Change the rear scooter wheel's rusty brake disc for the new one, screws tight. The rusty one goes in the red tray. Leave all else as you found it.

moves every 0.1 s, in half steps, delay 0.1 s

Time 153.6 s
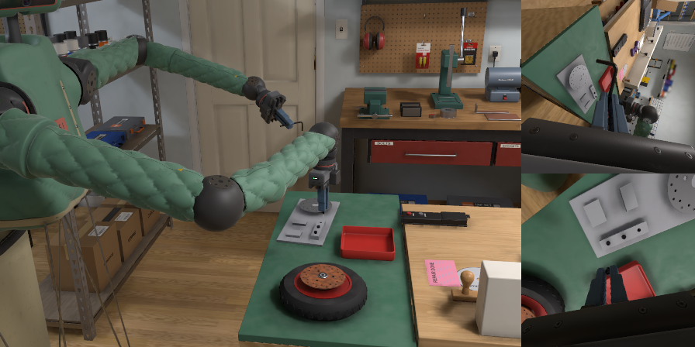C522 R545677623500600499552500585009e476620518 L527641714558548434525413458004e378581792

R500538572501538498500
R499542552501538498500
R497544534500538500500
R497534515500538500500
R498524506501536498500
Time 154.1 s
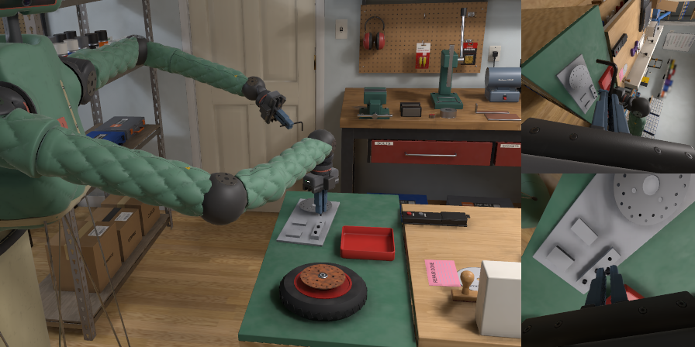C522 R545688638500600499577500564009e475625531 L526641714558548434525413458004e378581792

R497510501501520498500
hold
hold
R498496499500500500500
hold
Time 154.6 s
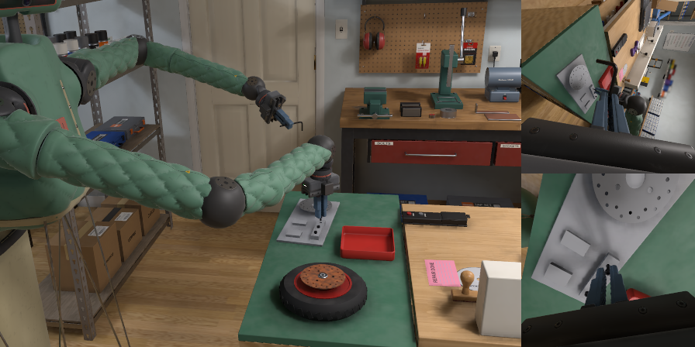C522 R545692639500600499586500550009e475628533 L526641714558548434525413458004e378581792

R497500498
R497504498502500501500
R497506498 L483492503
R497506498
R497508498
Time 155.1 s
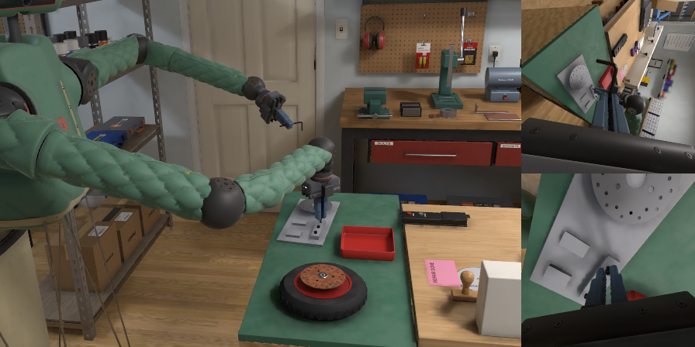C522 R545693639500600500587500550009e474629533 L526641714558548434525413458004e379580792

R498510499
R498508499
R497504498
R498500496
hold
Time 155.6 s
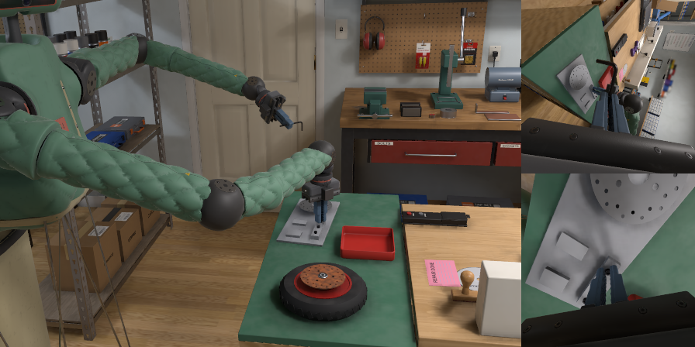C522 R545696639500600500587500550009e474630533 L526641714558548434525413458004e379579792

hold
hold
R497498501500500500510
R497498501500500500506
R497496498
Re497510522
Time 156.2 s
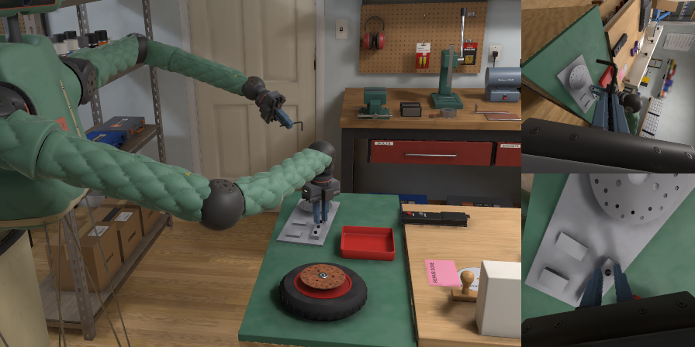C522 R545696639500600500587500550016e474630534 L526641714558548434525413458004e379579792

R497492498
R497484498
R499472494503510499500
R496466488506524502500
R493462474509532504540
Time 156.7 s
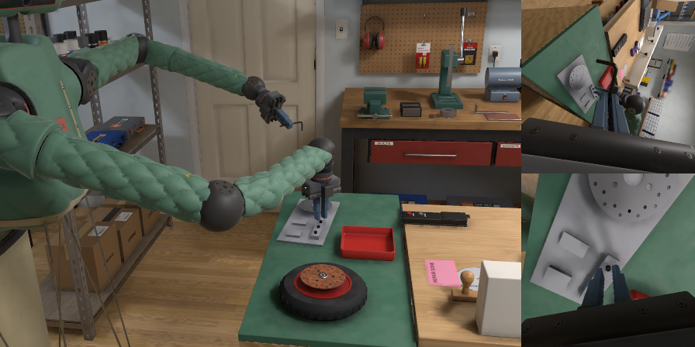C522 R545692638499600502590500543015e474630531 L526641714558548434525413458004e379579792

R494460455511536505540
R495464439512536503540
R492466432512536503540
R493470428512536503540
R493476428511536502540
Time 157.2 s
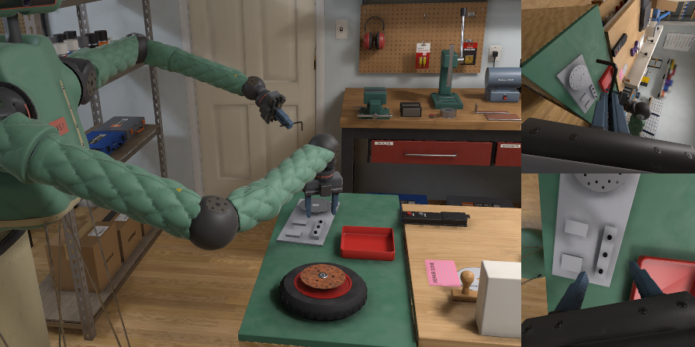C522 R543683622499599514600500510087e470633511 L526640714558548434525413458004e379579792

R494480426512536501523 L484494506
R494480422513536499500e471524435
R494480422511534498500
R493484423510534499500
R495484425511536498500
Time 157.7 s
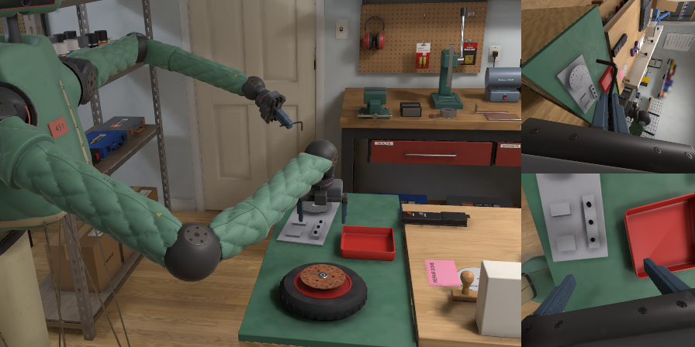C522 R543678604505597522598500479110e463637493 L526640714558548434525413458004e379579792

R497488421512536496500
R495488420511536495500
R495490420511536495500
R496492423511536495500
R497492421509536494500
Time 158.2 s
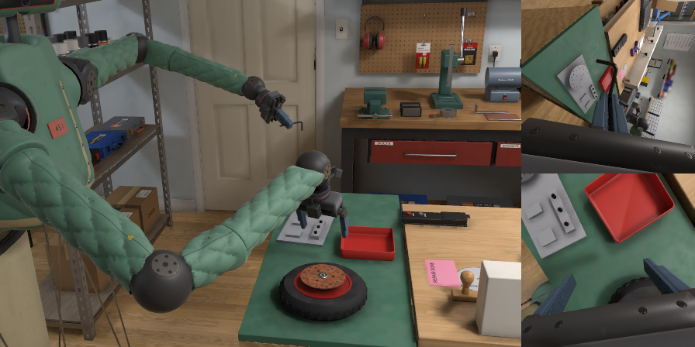C522 R542676580519594529583500444110e448641470 L526640714558548434525413458004e379579792

R497494421509534494500
R496496418507536493500
R496500418508536491500
R497500421508536491500
R498506427507536490500
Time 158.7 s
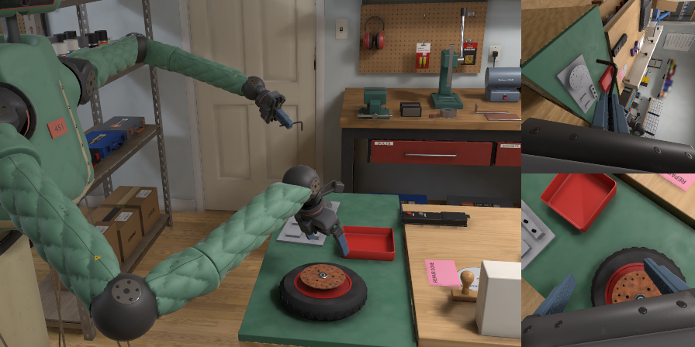C522 R542675559536589527559500419110e434644454 L526641714558548434525413458004e379579792

R499508437504536491500
R498510448504536491500
R500514460505534489500
R500514471505534489500
R501514481502536489500
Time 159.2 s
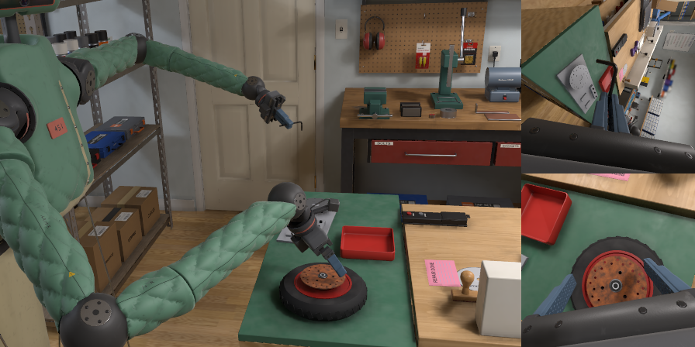C522 R542679547550585517532500405110e426648449 L526641715558548434525413458004e378580792

R499510490501528491500
hold
hold
R499496497500500500500
hold
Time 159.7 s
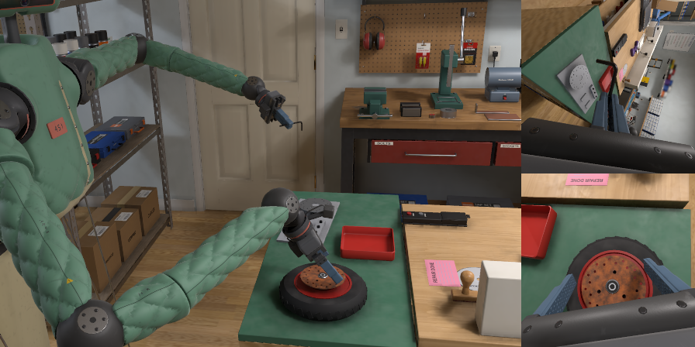C522 R543681545556582510517500401110e423652450 L526641715558548434525413458004e379580792

R497502498
R497512498
R497518498
R497516498499500497500 L487494501
R494510498
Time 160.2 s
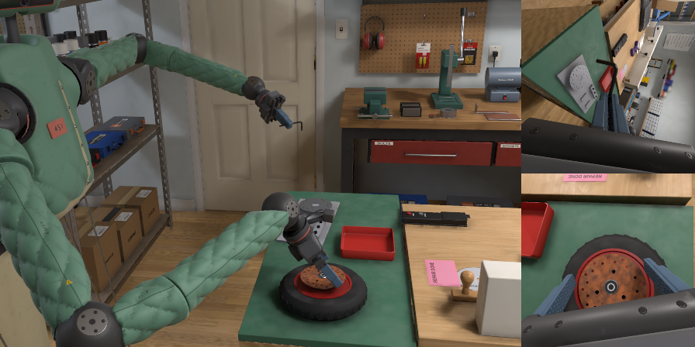C522 R542684545557582510517500401110e422653450 L526640714558548434525413458004e378581792

R489506498500500500500
R488500497
R486498496
R488498497
hold
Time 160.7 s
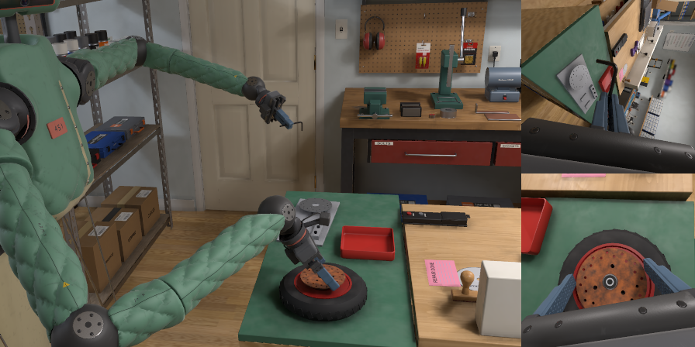C522 R540685544557582510517500401110e421654449 L526641714558548434525413458004e378582792

R495498497
R497498498500500500460
R497498498500500500460
R499498497500500500460
hold
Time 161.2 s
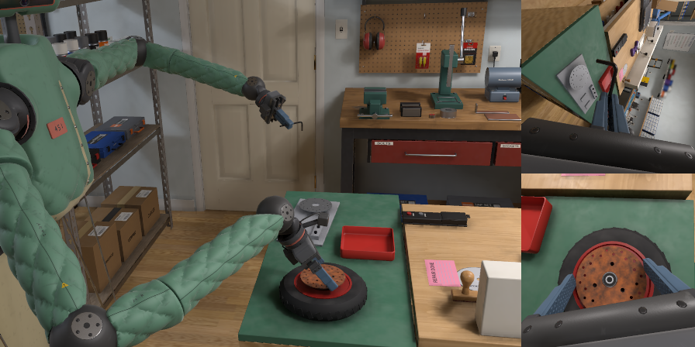C522 R540685544556582510517500401108e420654449 L526641714558548434525413458004e378582792

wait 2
R497494498
R497488498
R498478499
R499470502
R506464513500498500500
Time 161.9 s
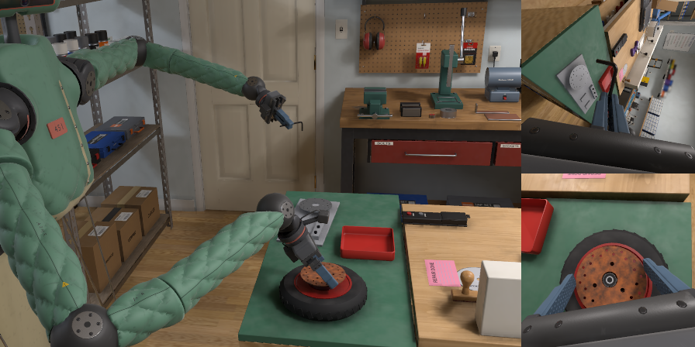C522 R540682544556582509517500401108e421653449 L526641714558548434525413458004e378582792

R516460530500496500500
R533464555500496500500
R544476575501496498500
R552482585501494498500
R552490585500494500500
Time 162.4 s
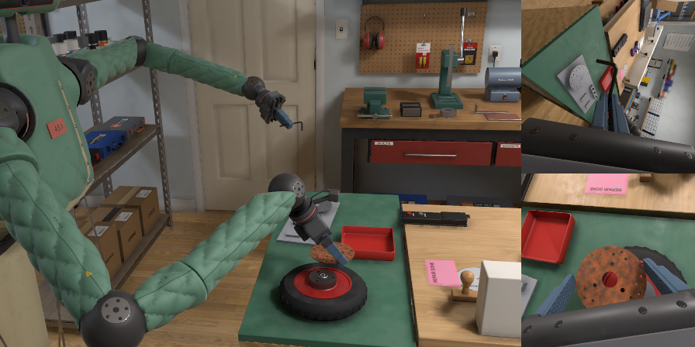C522 R548676558556582512520500402108e431652458 L526641714558548434525413458004e378582792

R551494586500494500500
R549498585
R550500584501496498500
R549506585501494498500
R551512586501494498500
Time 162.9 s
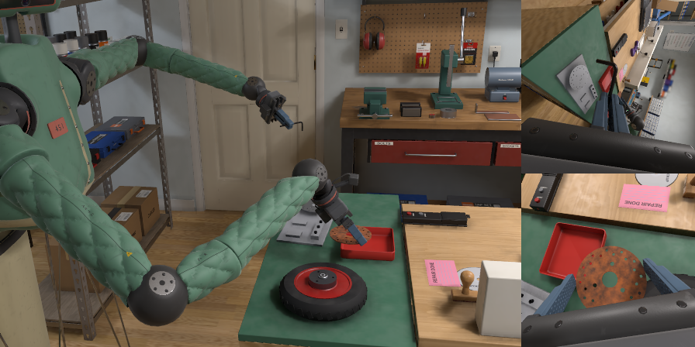C522 R564676585555582515526500403108e450652484 L527641714558548434525413458004e378582792

R548520583502496501500
R544524575502496501500
R540528567501494498500
R528534552501494498500
R518534534501496498500
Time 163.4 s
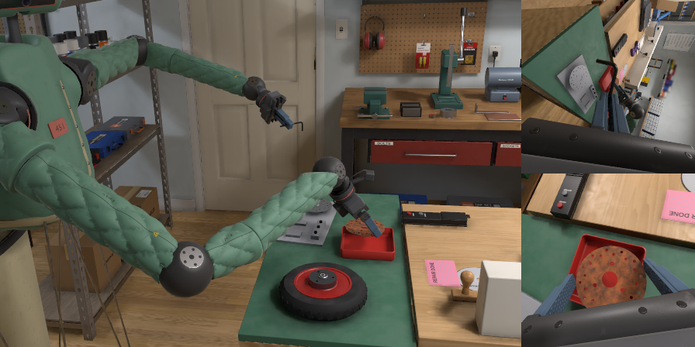C522 R576683604554582518530501405108e458652502 L527641714558548434525413458004e378581792

R509530518500496500500
R503522507500496500500
R499512502
hold
hold
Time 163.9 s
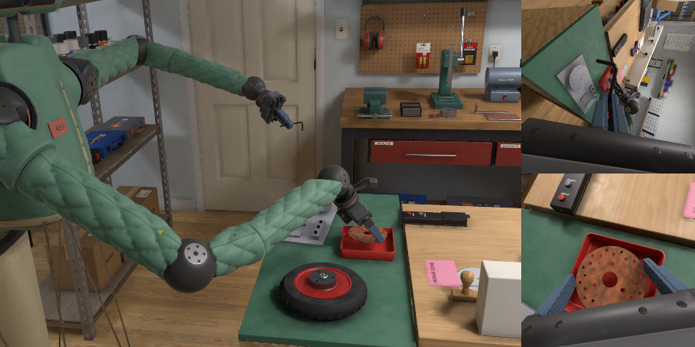C522 R578690608553582519533501406108e458653508 L527641714558548434525413458004e378581792

hold
R495510497501498498500
R493522496503498495500
R494528494502498494500
R497524498502498494500
R497520501503498495500
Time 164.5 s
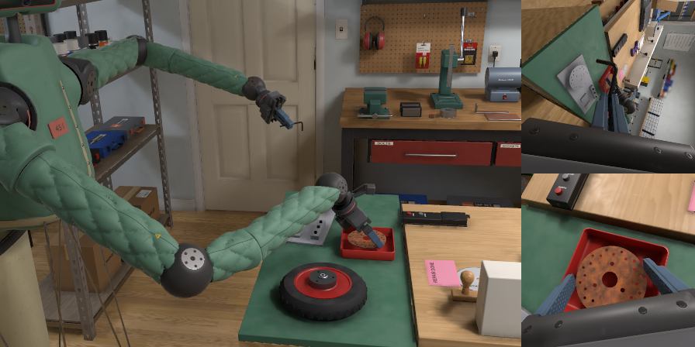C522 R578696607556580521534501406108e456657507 L527641714558548434525413458004e378581792

R497514501503500495500
R498506499
R497502498501500498510
L483492503
hold
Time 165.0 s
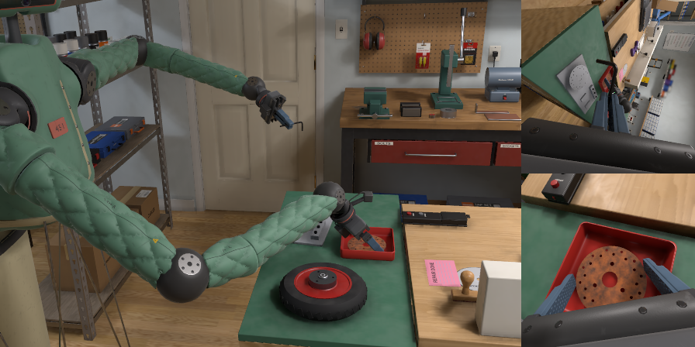C522 R578699608558578523535501406108e454659506 L527641714558548434525413458004e378581792

hold
hold
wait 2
R503494499
R506492502
R506482502
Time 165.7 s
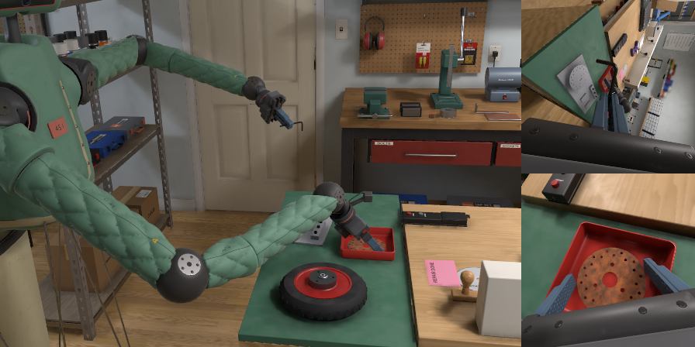C522 R578699608558578523535501406110e455658507 L526641714558548434525413458004e378581792

R501470498
R495456497
R489448498
R487446508
R485452523499502502500
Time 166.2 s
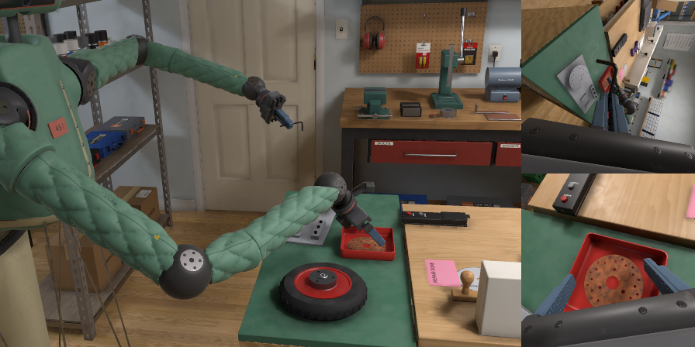C522 R578691608558578523535502406110e456656505 L527641714558548434525413458004e378581792

R477458549
R467464574499504502500
R461476584
R458482589499502502500
R459490588499502502500
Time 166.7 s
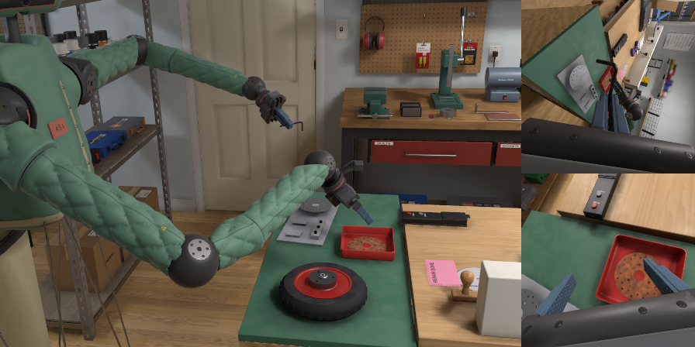C522 R571681624558579521533501405110e460654514 L527641714558548434525413458004e378581792

R459494591499504502500e520484571
R458500589e525472567
R459502588499502502500e528462566
R459508588499502502500e523466570
R459510591499502502500e515478579
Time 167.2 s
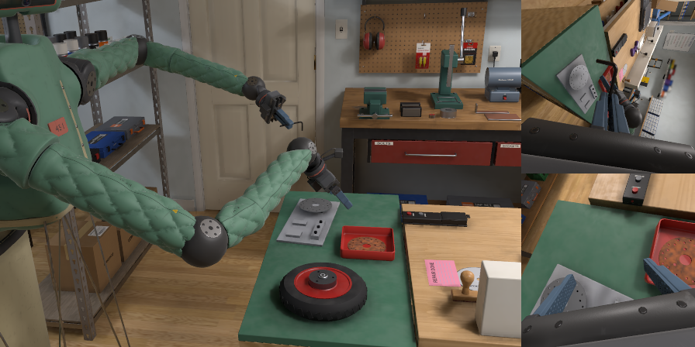C522 R561681648557580518530500405110e465649529 L526641714558548434525413458004e379581792

R460518582501504503500e514474577
R464522572e513472571
R474524554500502500500e511474560
R478528541499502502500e508478553
R487524523e503488543
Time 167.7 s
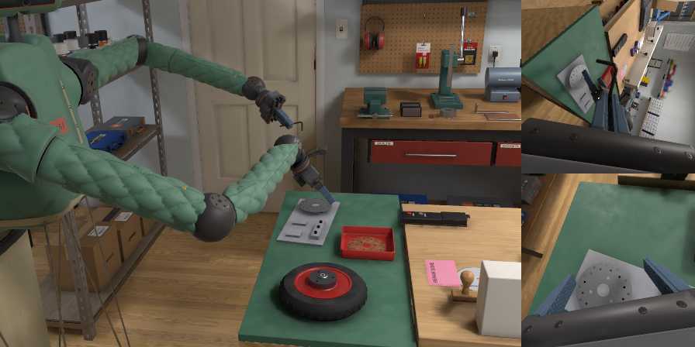C522 R551688671556581516527500404110e469641546 L526641714558548434525413458004e379581792

R492518509501502503500e497502534
R496510499
hold
hold
hold
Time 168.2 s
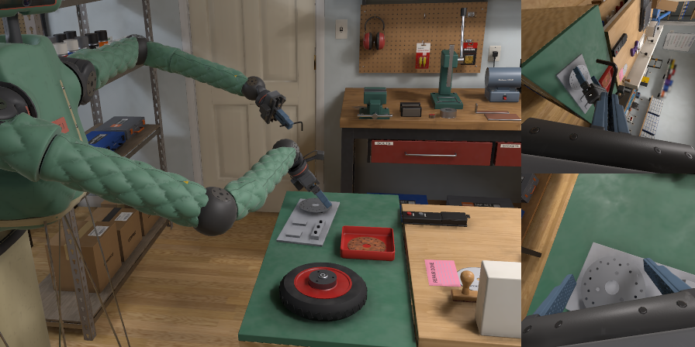C522 R550692673555582515526500403110e469641548 L526641714558548434525413458004e379580792

R497506501498502499500
R497516501
R496518499
R495512497
R492506494 L483492503
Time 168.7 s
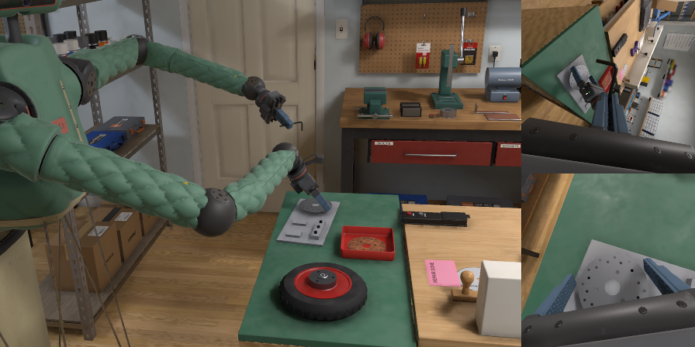C522 R549696674556582514525499403110e468642549 L526641714558548434525413458004e378580792

R489502495
R486498496
R486496496
L486494503
R495496497
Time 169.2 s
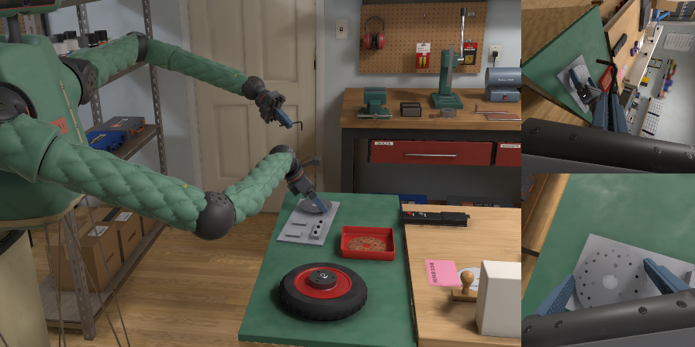C522 R547697673556582514525500403110e467644548 L526640714558548434525413458004e379578792

R497498498500500500460
R497496498500500500460
R497496498500500500460
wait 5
R498492499
R498486499
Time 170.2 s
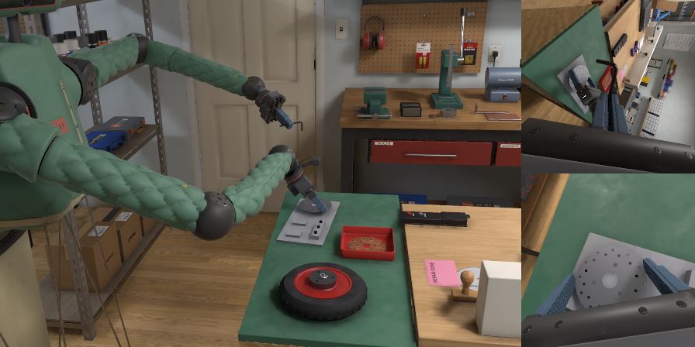C522 R547697673556582514525499403109e467644547 L526641714558548434525413458004e379579792

R498474499
R497462493
R496450481
R494444465503498499500
R493446438502496501500
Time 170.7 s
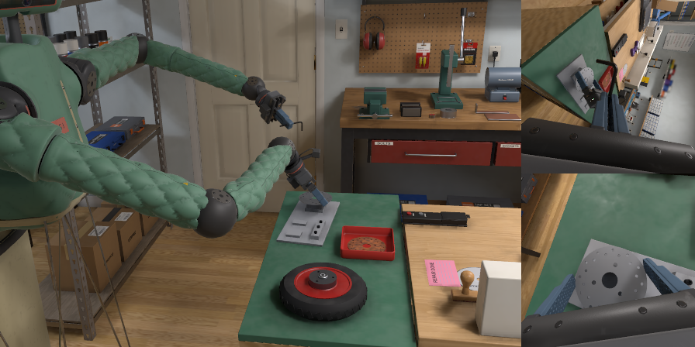C522 R547687669556582515525500403109e470640542 L526641714558548434525413458004e379579792

R492452411500496500500
R493462399 Le494534501
R492470392500498500500
R491478394500496500500
R491480391
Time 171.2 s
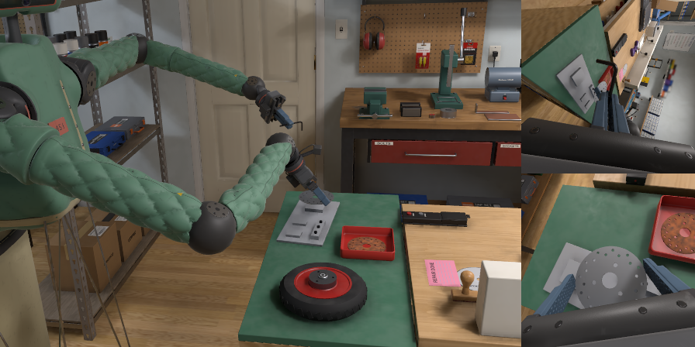C522 R545678645555582516528500404109e469638521 L526640714558548434525413458004e379579792

R491484394500498500500
R492486392500498500500
R492488389499496502500
R490490388e472488412
R492492392500498500500e470486415 L483492503502500501500e494528501
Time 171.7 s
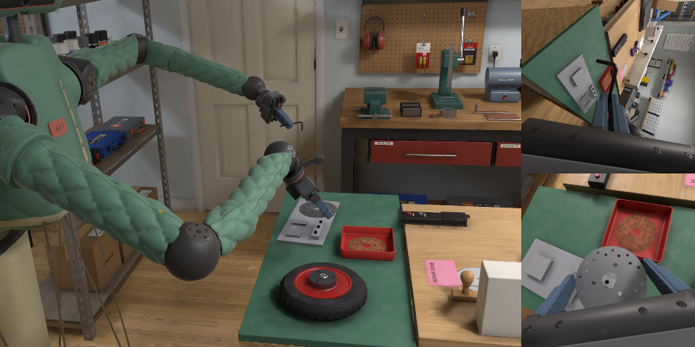C522 R543675613555582518531500405109e461636487 L526641714558548434525413458004e379580792

R492494392500496500500e466488417 Le494530501
R492496389e459490417
R489498390502498501500e455490420
R490498392e454488424
R492502389500496500500e454486429
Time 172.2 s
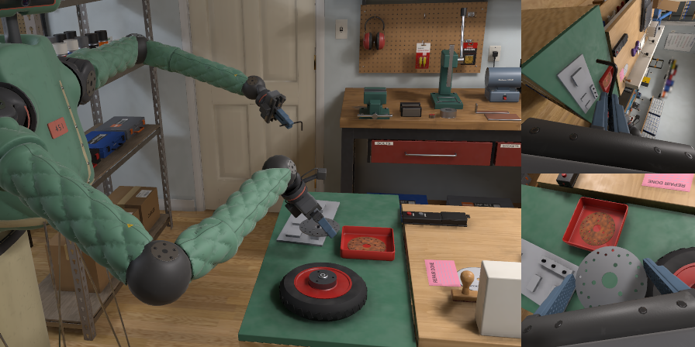C522 R541675583554582520533501406109e449632462 L526640714558549435525413457004e379580792

R492504392e452486432
R491506394500498500500e451486436
R493510399500498500500e452486442
R493514402500496500500
R494516419
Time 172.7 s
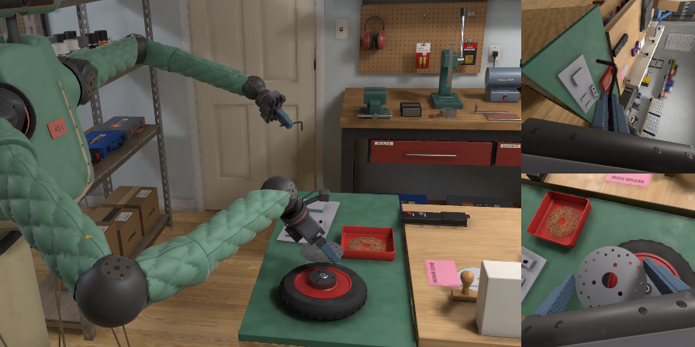C522 R540677558553582521536501407109e436628446 L526640714558549435525413457004e378580792

R494518436500498500500
R494518458
R497516476
R497510491
hold
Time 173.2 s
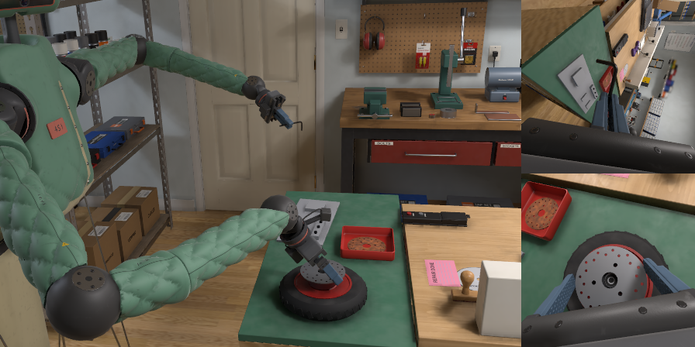C522 R540683545553582522537501407109e427627438 L526640714558549435525413457004e378581792

hold
hold
R499500497
R499506497501498498500
R497508498
R497504498
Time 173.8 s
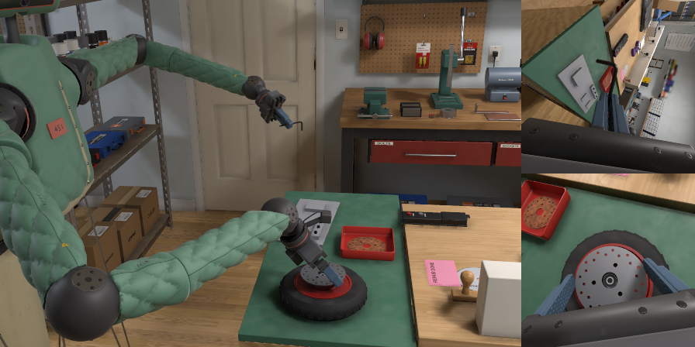C522 R540684545553582522538501407109e427628438 L526640714558549435525413457004e378581792

R498502499
R498504499
hold
hold
R498498499502500501510
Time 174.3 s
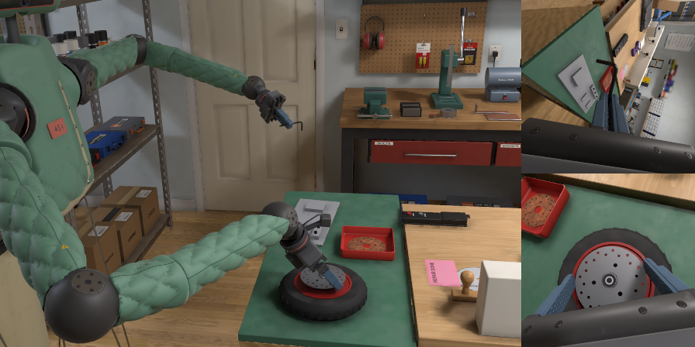C522 R540686545553581523538500408109e427629438 L526640714558549435525413457004e378581792

hold
L486494503
R506498502
R511496505
R511490505
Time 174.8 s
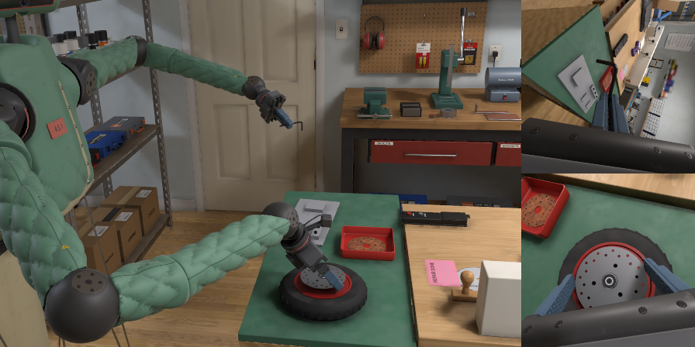C522 R541686546553582523538501408110e428629439 L526641714558549435525413457004e378582792

R509482501
R503470499e516486506 L484492502
R497462501500498500500
R496458514497488505500
R494462534493476510500
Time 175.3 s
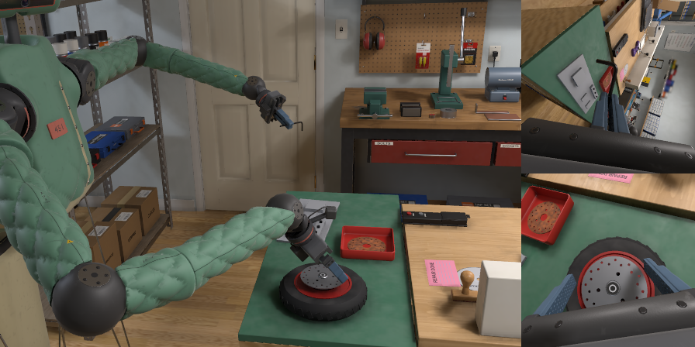C522 R543681547553582523539501408110e429626439 L526641714558549435525413457004e378582792

R497466565492470512500 L485494504498500499500
R500474587492468512460
R501482597492468512460e575486571
R500488598492470512460e575486579
R497492602491470511460 L484492502
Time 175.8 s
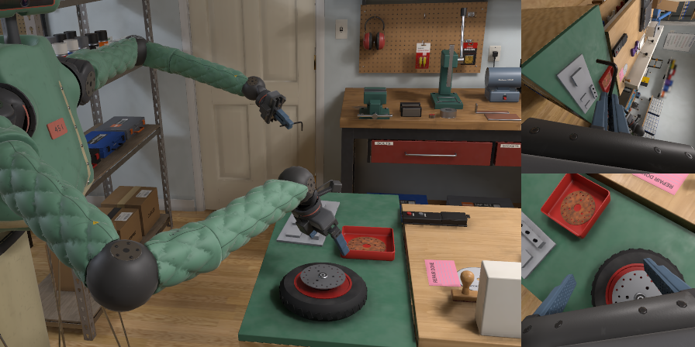C522 R543673565537588529562500421105e443621450 L526641714558548434525413458004e378582792

R497496602489468509460
R500500598489470509460
R500502601489470509465
R501506597488470507500
R501510597488470507500
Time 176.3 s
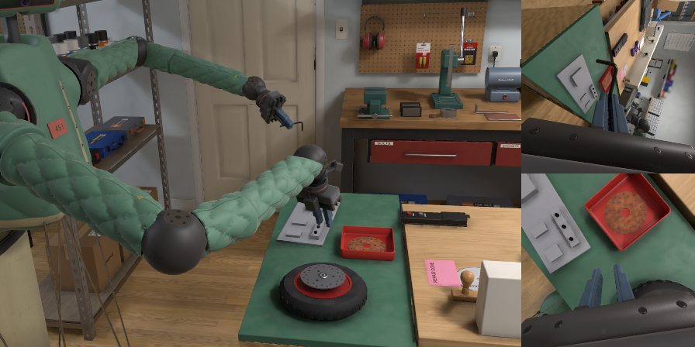C522 R543674596518594528583500445014e464618478 L527641714558548434525413458004e378582792

R501514597488470507500
R501514597487470506500
R501520592485470504500
R501528592486468503500
R501534582486470503500
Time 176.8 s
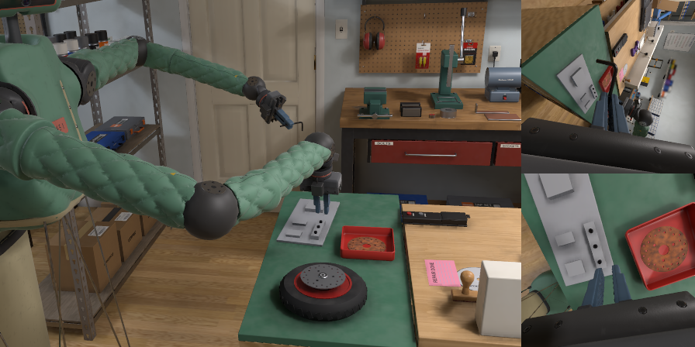C522 R544679621506598519595500469014e473617502 L527641714558548434525413458004e378582792

R500536572486470503500
R501538553486470500500
R500538533486470500500
R497534515486470500500
R499524502487472498500
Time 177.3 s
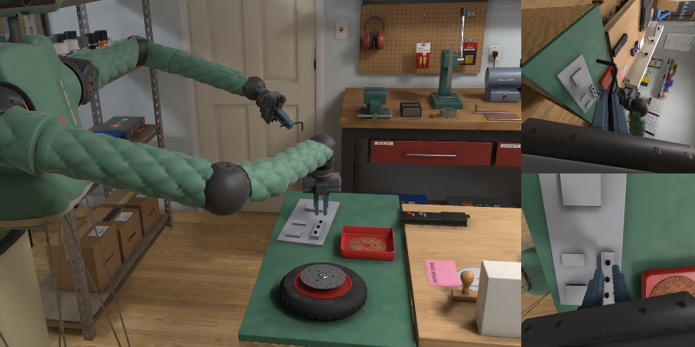C522 R545691639499600505600501500014e478617530 L527641714558548434525413458004e378581792

R499510497492482497500
L483492503
hold
hold
R497502498
